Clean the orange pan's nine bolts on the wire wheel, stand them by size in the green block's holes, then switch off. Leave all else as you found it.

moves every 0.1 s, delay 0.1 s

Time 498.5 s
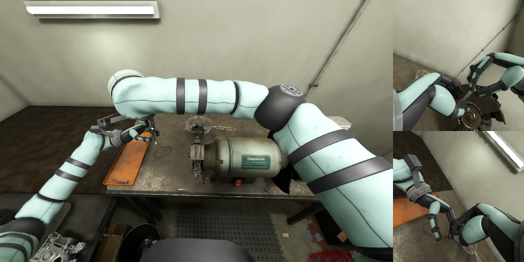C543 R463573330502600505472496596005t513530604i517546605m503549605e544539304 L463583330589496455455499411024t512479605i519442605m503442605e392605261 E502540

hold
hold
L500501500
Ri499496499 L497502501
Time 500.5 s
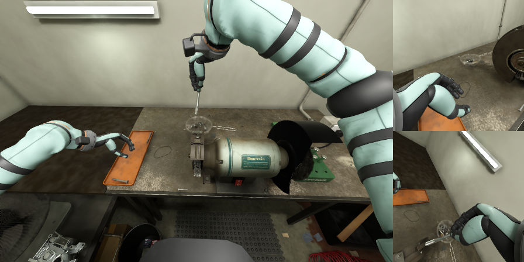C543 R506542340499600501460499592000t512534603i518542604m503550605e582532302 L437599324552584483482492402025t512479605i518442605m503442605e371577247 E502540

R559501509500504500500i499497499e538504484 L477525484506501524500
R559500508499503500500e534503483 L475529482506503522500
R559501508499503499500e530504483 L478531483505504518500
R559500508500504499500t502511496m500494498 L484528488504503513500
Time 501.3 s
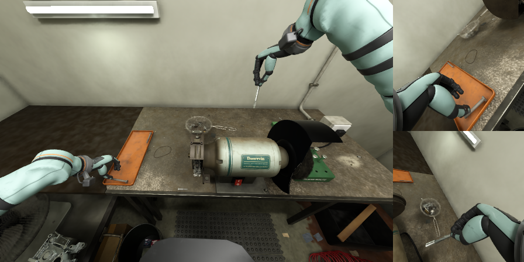C543 R551541347499600500467499595000t512534603i517541604m503550606e609540288 L420618314506600496480497402025t512479605i518442605m503442605e369576234 E502540

Rt502504499i500499500m501496498
Rt502503499i501500500
hold
Rt501504499i500499500
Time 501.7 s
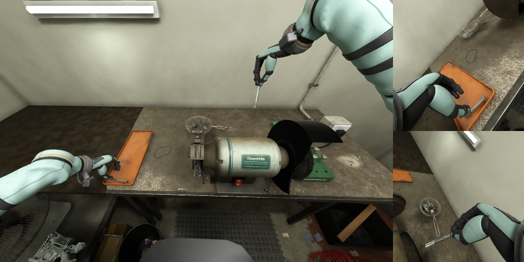C543 R551541347500600500468500595000t513534603i517541604m503550606e609539288 L420618314506600496480497402025t512479605i518442605m503442605e369576234 E502540

R504501499t500503499
R524501501t500504499 L500504500
R547502503t500505498i500498499m500495498 L501507500
R559503502500499500500t501506498e520506481 L502505499e499496500
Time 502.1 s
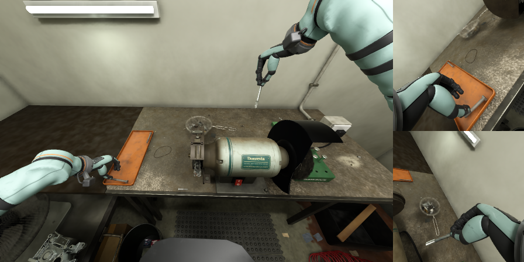C543 R555541348500600500468500595000t513534603i517541604m503550606e611540286 L420619314506600496480497402025t512479605i518442605m503442605e369576234 E502540

R562503501500497500500t501508497i500497498 Le500498500
R560503500500496500500t501509497i499495498m501494498
R559503499500496499500t501509497m501493497
R560502499500496499500i499495498
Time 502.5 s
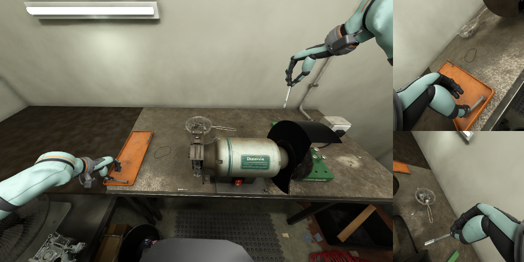C543 R580542349499600500464499593000t513535603i518541604m503550606e620545277 L420620314506600496480497402025t512479605i518442605m503442605e370579233 E502540

R560503499500496500500t501509496
R557506497500496500500t502510496
R554510494500497499500
R547519487501497499500e509505486
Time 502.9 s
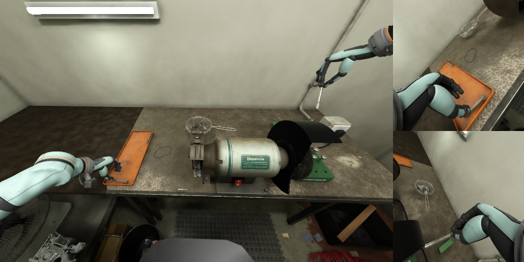C543 R606543348499600500458499591000t512535603i517541604m503550607e625546271 L420620314506600496480497402025t512479605i518442605m503442605e370579233 E502540

R540528480501497499500e513511478 Le498493502
R533536474501498499500e516513468
R528540469501498499500e516515462
R525545467500498499500e514515459
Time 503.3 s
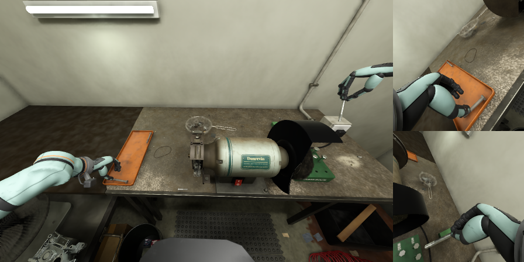C543 R624554340500600502454498589000t512535603i517541604m503550607e631552259 L420620314506600496480497402025t512479605i518442605m503442605e370578233 E502540

R524546468500498499500e511514461
R521548470e506522465
R519549473500499500500e503524470
R515550477e500526476
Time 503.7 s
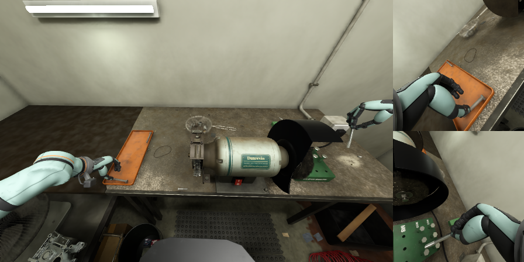C543 R634573327501600503452497588000t512535603i517541604m503550607e636562242 L420619314506600496480497402025t512479605i518442605m503442605e369578233 E502540

R510549482
R506542489
R504537493
R502530496
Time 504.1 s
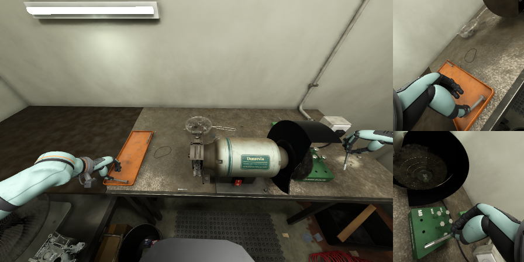C543 R639593320500600504451497587000t512535603i517541604m503550607e635576233 L420620314506600496480497402025t512479605i518442605m503442605e369578233 E502540

R501524499
R500517500
R500511500
R500506499
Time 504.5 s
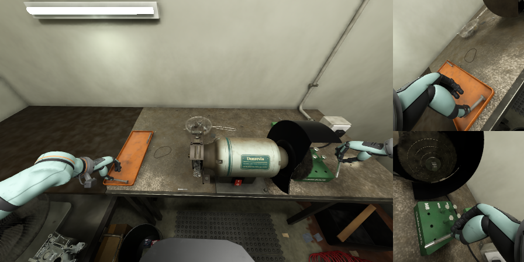C543 R639604319500600503451497587000t512535603i517541604m503550607e633582231 L420620315506600496480497402025t512479605i518442605m503442605e369578234 E502540

hold
R501501500
hold
hold
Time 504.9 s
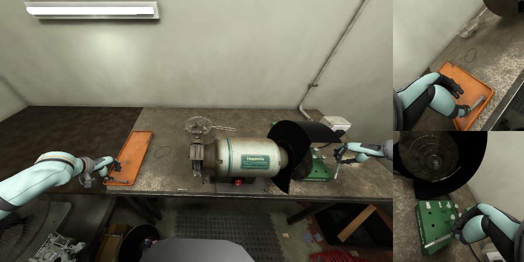C543 R639605319501600503451498587000t512535603i517541604m503550607e633583231 L420620314506600496480497402025t512479605i518442605m503442605e370578234 E502540

hold
L500501500
R500502501 L499502501
hold
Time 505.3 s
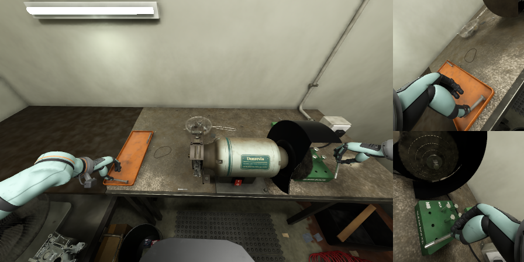C543 R639605319501600503451498587000t512535603i517541604m503550607e633583231 L420620315506600496480497402025t512479605i518442605m503442605e370578234 E502540

hold
hold
hold
hold
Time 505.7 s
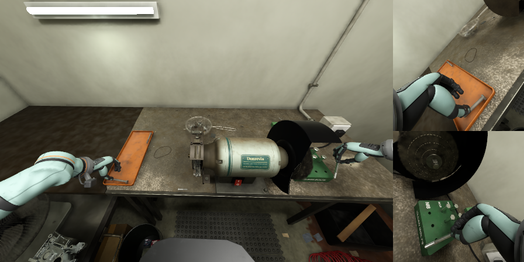C543 R639605319501600503451498587000t512535603i517541604m503550607e633583232 L419620315506600496480497402025t512479605i518442605m503442605e370579234 E502540

hold
hold
hold
hold
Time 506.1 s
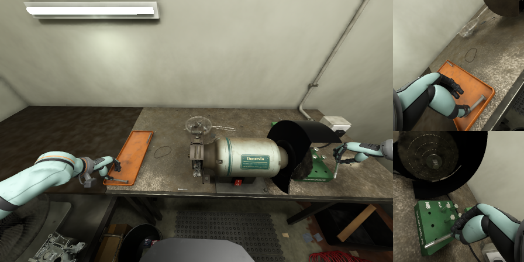C543 R639605319501600503451498587000t512535603i517541604m503550607e633583232 L419620315506600496480497402025t512479605i518442605m503442605e370579234 E502540

hold
hold
hold
hold
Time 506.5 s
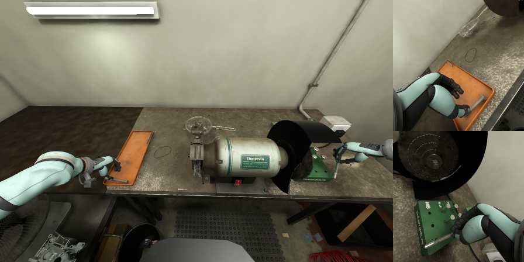C543 R639605319501600503451498587000t512535603i517541604m503550607e633583232 L419620315506600496480497402025t512479605i518442605m503442605e370579234 E502540

hold
hold
hold
hold
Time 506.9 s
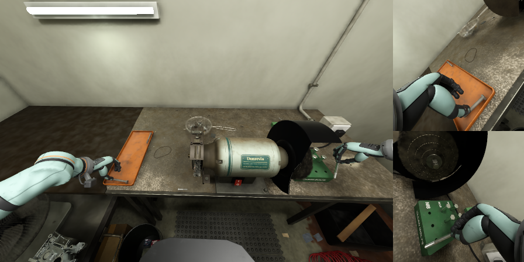C543 R639605319501600503451498587000t512535603i517541604m503550607e633583232 L419620315506600496480497402025t512479605i518442605m503442605e370579234 E502540

hold
hold
hold
hold
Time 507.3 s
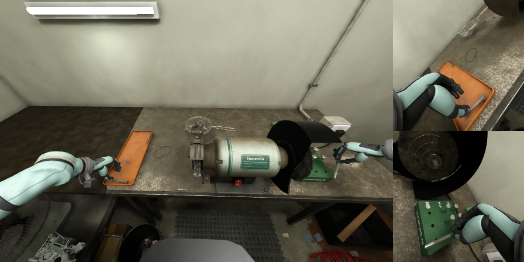C543 R639605319501600503451498587000t512535603i517541604m503550607e633583232 L419620315506600496480497402025t512479605i518442605m503442605e370579234 E502540

hold
hold
hold
hold
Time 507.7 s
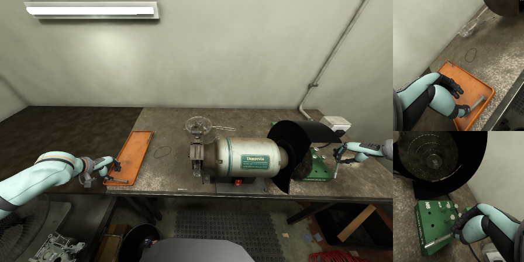C543 R639605319501600503451498587000t512535603i517541604m503550607e633583232 L419620315506600496480497402025t512479605i518442605m503442605e370579234 E502540

hold
hold
hold
hold
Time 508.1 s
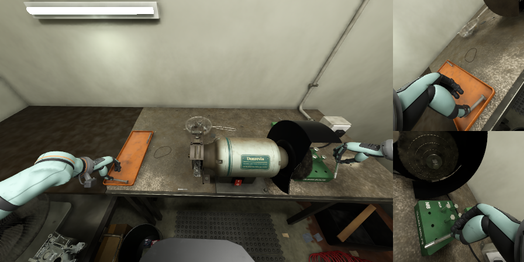C543 R639605319501600503451498587000t512535603i517541604m503550607e633583232 L419620315506600496480497402025t512479605i518442605m503442605e370579234 E502540

hold
hold
hold
hold
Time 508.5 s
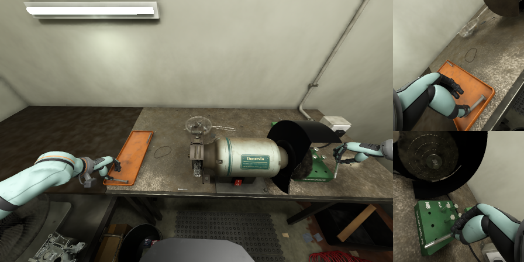C543 R639605319501600503451498587000t512535603i517541604m503550607e633583232 L419620315506600496480497402025t512479605i518442605m503442605e370579234 E502540

hold
hold
hold
hold
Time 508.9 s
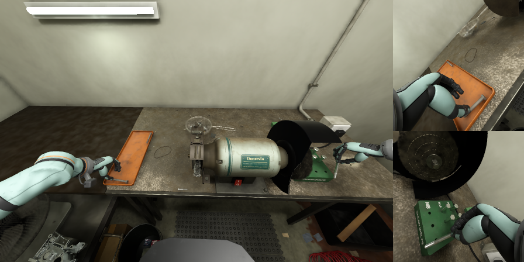C543 R639605319501600503451498587000t512535603i517541604m503550607e633583232 L419620315506600496480497402025t512479605i518442605m503442605e370579234 E502540

hold
hold
hold
hold
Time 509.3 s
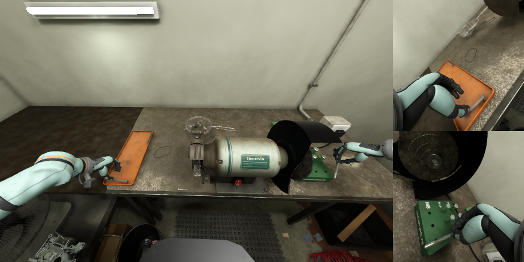C543 R639605319501600503451498587000t512535603i517541604m503550607e633583232 L419620315506600496480497402025t512479605i518442605m503442605e370579234 E502540

hold
hold
hold
hold
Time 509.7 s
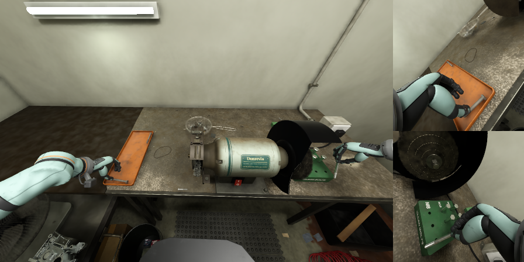C543 R639605319501600503451498587000t512535603i517541604m503550607e633583232 L419620315506600496480497402025t512479605i518442605m503442605e370579234 E502540

hold
hold
hold
hold
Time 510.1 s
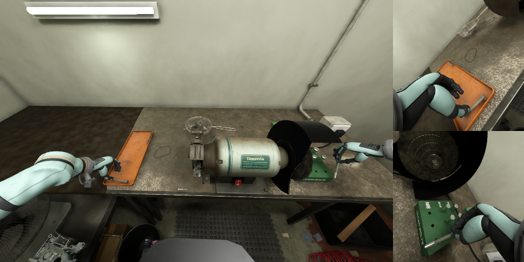C543 R639605319501600503451498587000t512535603i517541604m503550607e633583232 L419620315506600496480497402025t512479605i518442605m503442605e370579234 E502540

hold
hold
hold
hold
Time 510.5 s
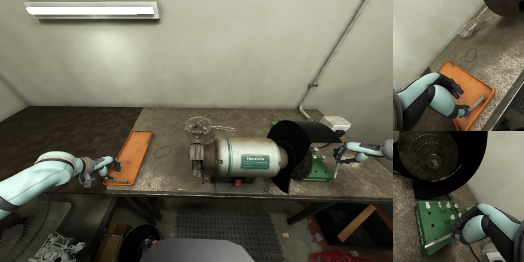C543 R639605319501600503451498587000t512535603i517541604m503550607e633583232 L419620315506600496480497402025t512479605i518442605m503442605e370579234 E502540

hold
hold
hold
hold
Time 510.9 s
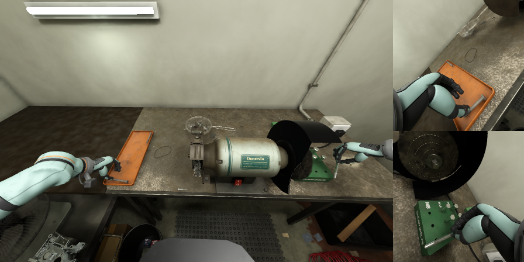C543 R639605319501600503451498587000t512535603i517541604m503550607e633583232 L419620315506600496480497402025t512479605i518442605m503442605e370579234 E502540

hold
hold
hold
hold
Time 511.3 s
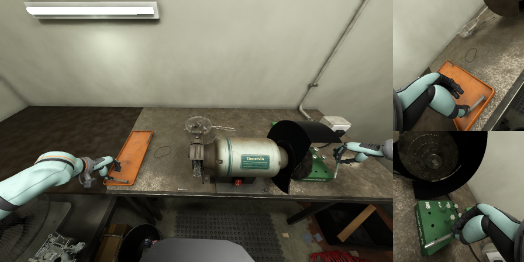C543 R639605319501600503451498587000t512535603i517541604m503550607e633583232 L419620315506600496480497402025t512479605i518442605m503442605e370579234 E502540

hold
hold
hold
hold
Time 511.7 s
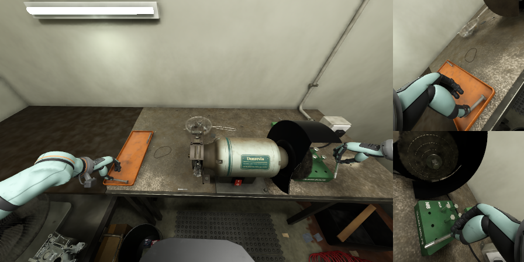C543 R639605319501600503451498587000t512535603i517541604m503550607e633583232 L419620315506600496480497402025t512479605i518442605m503442605e370579234 E502540

hold
hold
hold
hold
